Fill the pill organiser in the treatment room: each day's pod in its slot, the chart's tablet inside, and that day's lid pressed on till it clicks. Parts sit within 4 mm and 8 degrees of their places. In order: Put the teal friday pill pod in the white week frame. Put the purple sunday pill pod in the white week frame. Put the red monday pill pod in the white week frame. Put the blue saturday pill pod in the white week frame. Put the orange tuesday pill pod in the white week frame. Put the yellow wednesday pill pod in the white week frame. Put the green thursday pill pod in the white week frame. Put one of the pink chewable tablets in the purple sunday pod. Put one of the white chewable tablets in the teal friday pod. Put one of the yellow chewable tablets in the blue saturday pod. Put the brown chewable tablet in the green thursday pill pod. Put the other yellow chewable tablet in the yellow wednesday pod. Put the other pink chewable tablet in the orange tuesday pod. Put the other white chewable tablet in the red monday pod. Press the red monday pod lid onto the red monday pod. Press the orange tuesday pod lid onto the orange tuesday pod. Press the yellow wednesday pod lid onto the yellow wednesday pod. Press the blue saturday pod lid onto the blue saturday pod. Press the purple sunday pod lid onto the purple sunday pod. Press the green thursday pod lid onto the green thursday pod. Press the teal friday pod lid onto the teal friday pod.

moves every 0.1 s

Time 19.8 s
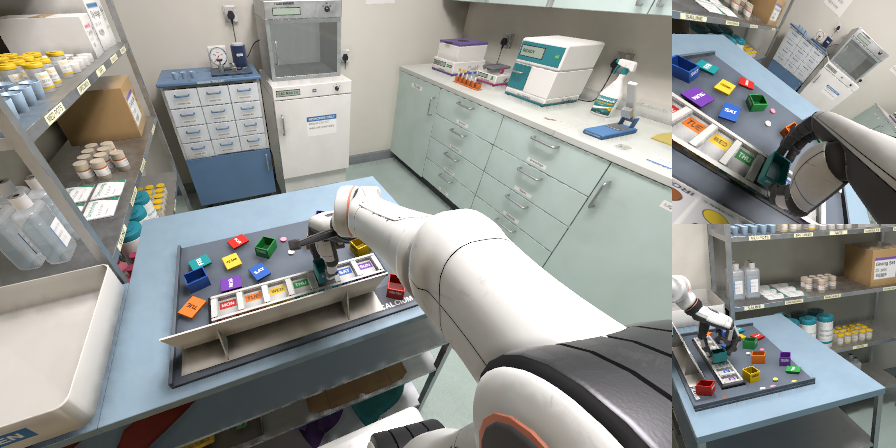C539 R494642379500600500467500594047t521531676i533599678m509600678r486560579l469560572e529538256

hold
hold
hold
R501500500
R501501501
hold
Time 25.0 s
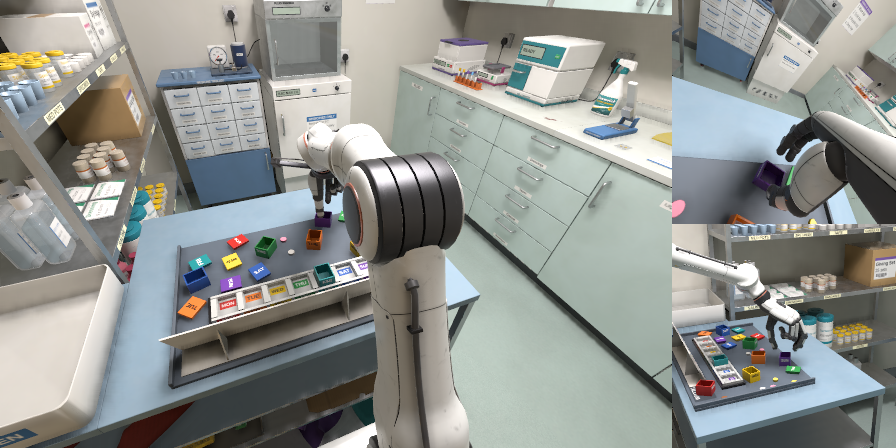C539 R491640440500600500513500599054t521528677i534604678m509604678r486557594l470556584e516547310

R501521499
R501523499
R501516500
R501508499
R501502499
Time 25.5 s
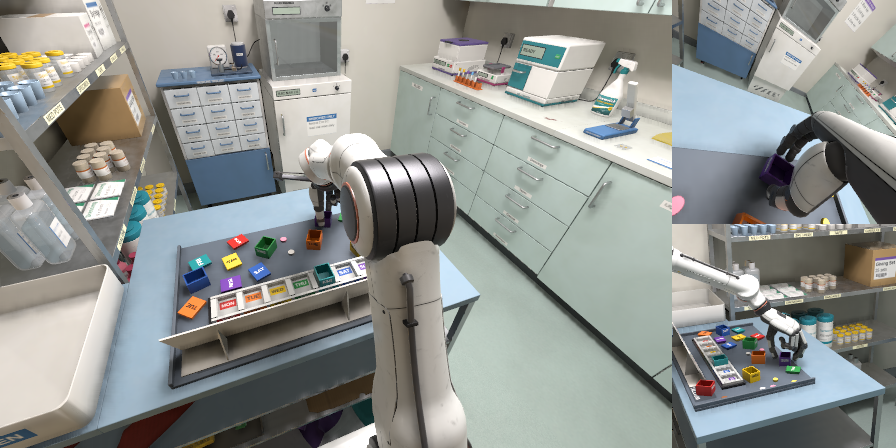C539 R491649440500600499513501599054t521528677i534604678m509604678r486557594l470556584e516548312

hold
Rt500503500i500496500m500497500
Rt500509500i500491500m500492500
Rt500503500i500496500m500497500
Rt500505499i500498499m500498499r500500499l500500499
Rt501509498i499496499m500496499r500500496l500500497
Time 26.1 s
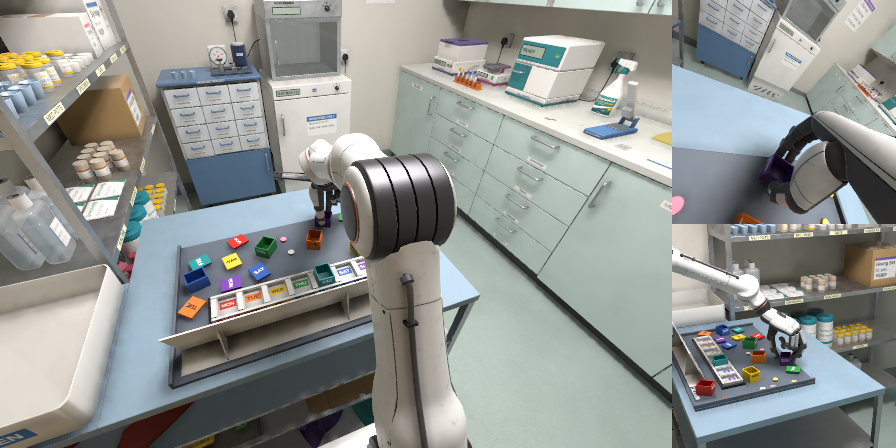C539 R491649440500600500513500599044t521534677i534599678m509599678r486557594l470556584e516548312

Rt501513497i499493498m500493498l501500496
Rt501511498r500500496l501501496
Rr499500496l501501496
Ri500495499r499500496
Rr500501496l500501497
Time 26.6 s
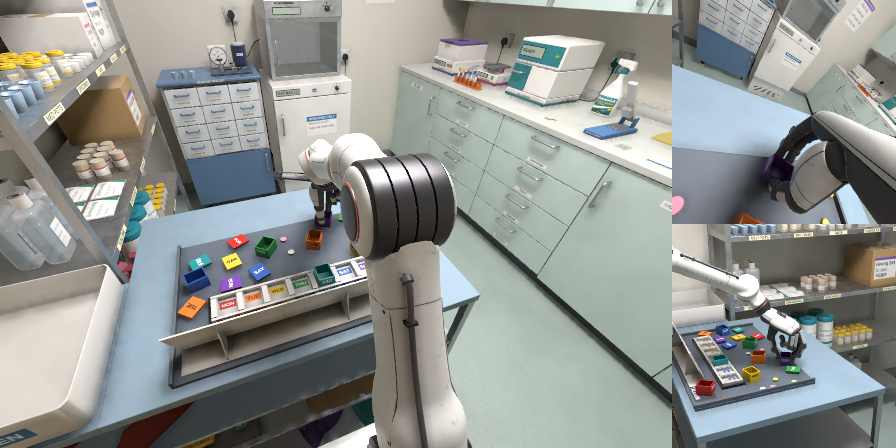C539 R491649440500600500513500599038t522537676i533596677m509597677r486557587l470557578e516548312

Rr500501496l500501497
hold
Rr500501496l500501497
R501498498
R502489496500502500500
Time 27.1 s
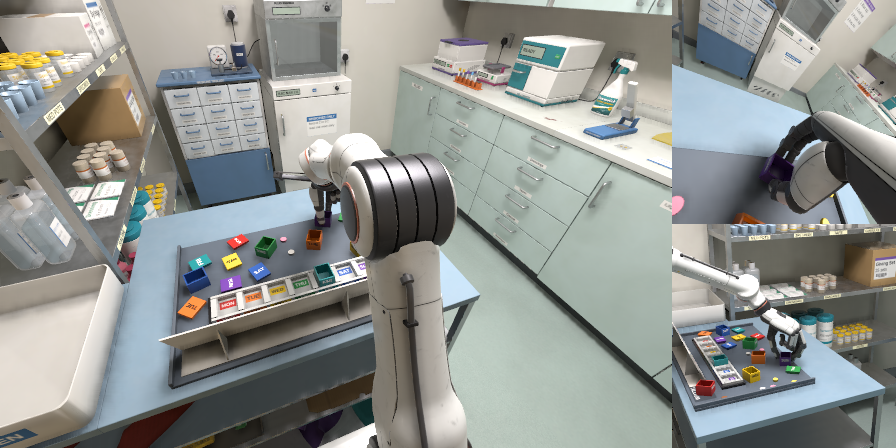C539 R491649440500600500513500599038t522537676i534596677m509597677r486558582l469558574e516548312

R505480493500505500500r499502498l500501498
R509478485500509500500
R514482477500513499500
R517487473500516499500r500502499
R518491472500517500500
